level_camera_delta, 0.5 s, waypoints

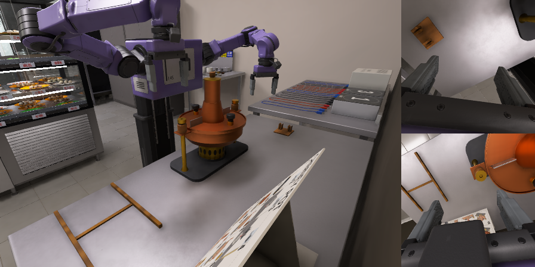R -95 120 620, 1 100 1, 82 -1 58, 94. L 293 233 979, 0 100 0, -100 0 -9, 94. Base. Camera 455, -1 41 91, 100 2 0

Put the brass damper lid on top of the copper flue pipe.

R412551412499500501501 L500500500500500500500 B500500500
